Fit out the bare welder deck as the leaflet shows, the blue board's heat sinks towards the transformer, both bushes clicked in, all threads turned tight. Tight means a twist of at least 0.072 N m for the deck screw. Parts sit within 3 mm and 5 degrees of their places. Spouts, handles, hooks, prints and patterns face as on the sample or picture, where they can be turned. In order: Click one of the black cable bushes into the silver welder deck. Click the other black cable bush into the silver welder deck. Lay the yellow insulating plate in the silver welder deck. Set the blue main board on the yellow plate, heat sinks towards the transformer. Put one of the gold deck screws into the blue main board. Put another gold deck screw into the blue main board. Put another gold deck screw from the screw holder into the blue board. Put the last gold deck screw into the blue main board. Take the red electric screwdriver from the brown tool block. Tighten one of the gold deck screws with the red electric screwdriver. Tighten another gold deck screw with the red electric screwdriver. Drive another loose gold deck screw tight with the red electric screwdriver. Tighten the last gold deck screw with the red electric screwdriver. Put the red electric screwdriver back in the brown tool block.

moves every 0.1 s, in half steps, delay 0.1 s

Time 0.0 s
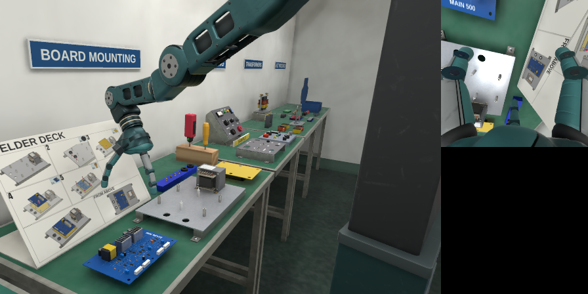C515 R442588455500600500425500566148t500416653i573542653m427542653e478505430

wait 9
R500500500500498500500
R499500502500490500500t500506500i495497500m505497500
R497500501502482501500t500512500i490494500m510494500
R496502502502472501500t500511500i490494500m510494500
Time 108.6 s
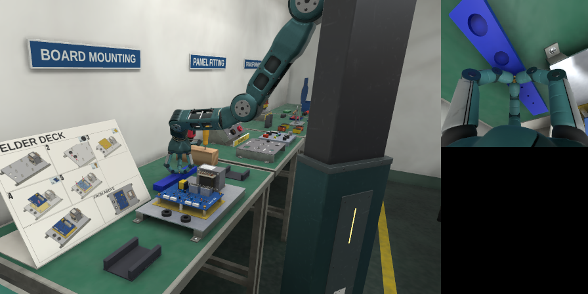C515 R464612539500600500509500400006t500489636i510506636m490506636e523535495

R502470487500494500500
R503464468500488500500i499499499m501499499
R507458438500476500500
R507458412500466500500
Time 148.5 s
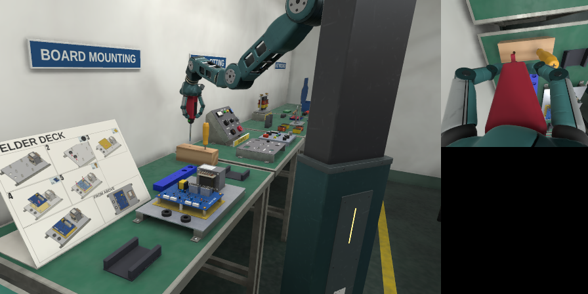C515 R468562599502600503549502413039t500469651i525515651m480511650e517513531

R496534499
R496544499498500499500
R498546501
R500548500
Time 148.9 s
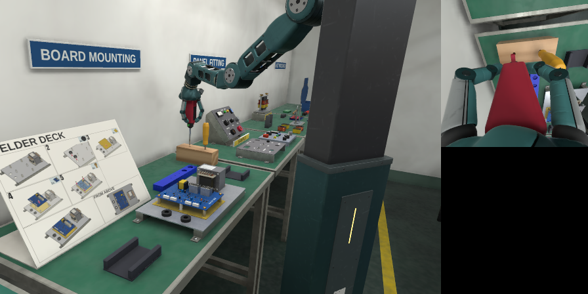C515 R468569599503600502549500413039t500469651i525515651m480511650e516512531

R502548499
R502542499
R499538498
R498528501
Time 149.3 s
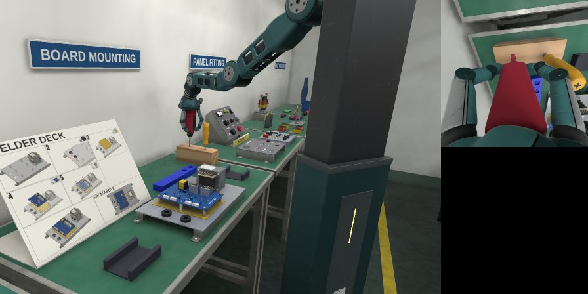C515 R468580599503600502549500413039t500469651i525515651m480511650e516510532

R498520501
R500510500
hold
hold
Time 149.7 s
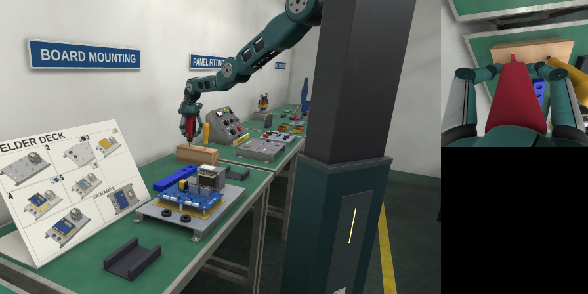C515 R468585599503600502549500413039t500469651i525515651m480511650e514508534

R500498500t500524490i470482482m526484483
Rt500508498i489493496m510494496
Rt500499500i500500501m500500501
R500498500t500499500i501500500m499500500
Rt500499499i501500499m499501499
Rt500499499i501500499m499501499
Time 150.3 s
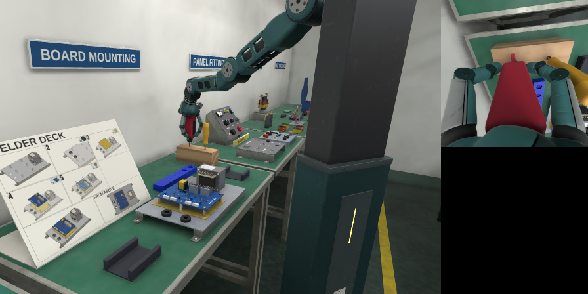C515 R468584599503600502549500413043t500467651i528516653m479512651e514508534

Rt500495500i505503500m493504500
R500494500t500489501i510506500m487508501
R502474499t500491501i508505500m487507501
R501450498t500496501m491505501
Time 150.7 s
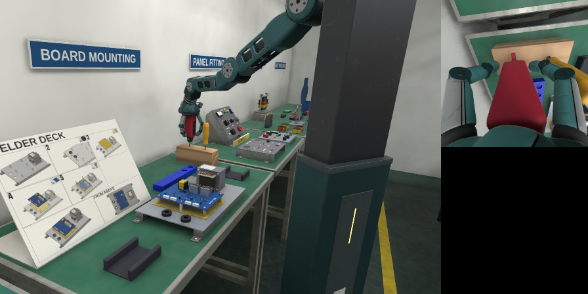C515 R467583599503600502549500413061t500458652i535520652m470518651e515508534

R501422498t500500501
R499400498m498501501
R502394499
R506400498
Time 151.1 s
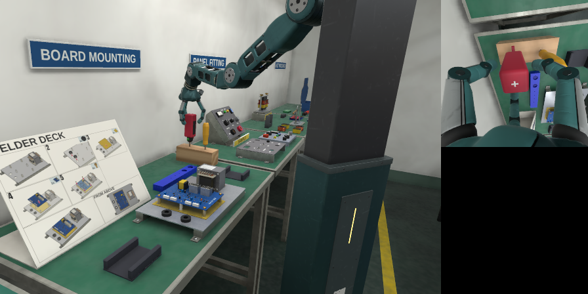C515 R468566599503600502549501413069t500457653i537522652m463521652e517512531

R524420491500506500500
R546442480499510498500
R553466476499510498500
R548480478498508499500
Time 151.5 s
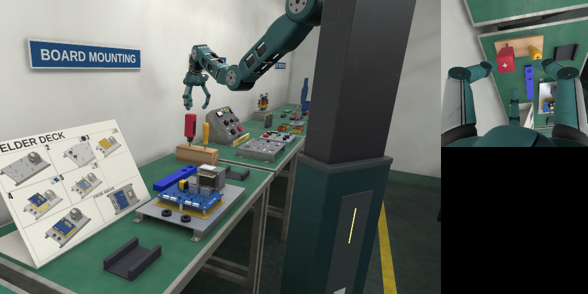C515 R474550596503600503545501411069t500457653i538522652m463521652e518514530

R529492485
R509498495500502500500
hold
hold
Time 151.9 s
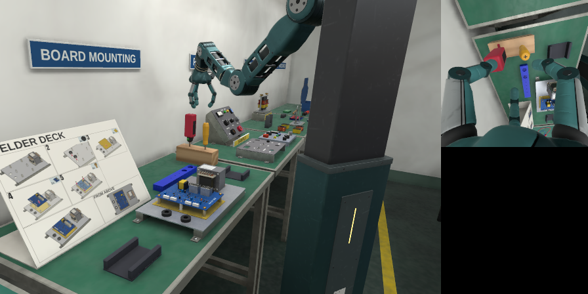C515 R479548593503600502542501409069t500457653i538522652m463521652e521518529

hold
hold
hold
hold
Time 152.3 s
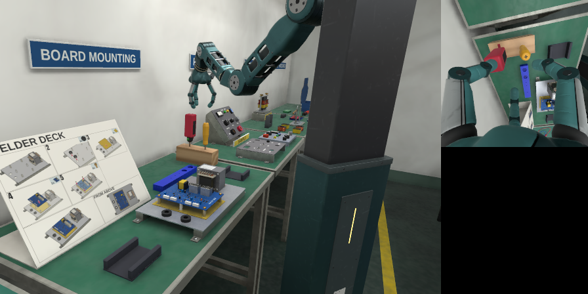C515 R479548594503600502542501409069t500457653i538522652m463521652e521518529

hold
hold
hold
hold
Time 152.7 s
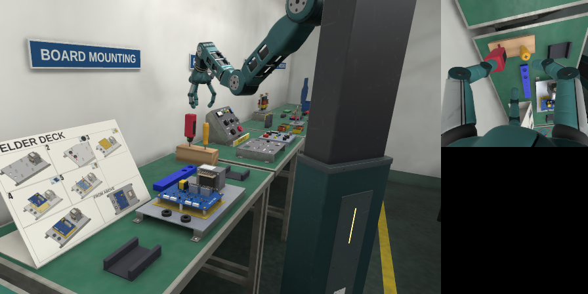C515 R479548594503600502542501409069t500457653i538522652m463521652e521518529

hold
hold
hold
hold
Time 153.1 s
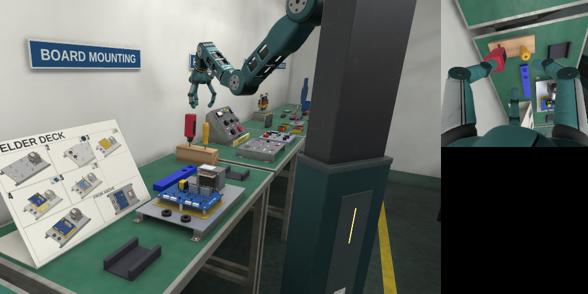C515 R479548594503600502542501409069t500457653i538522652m463521652e521518529

done
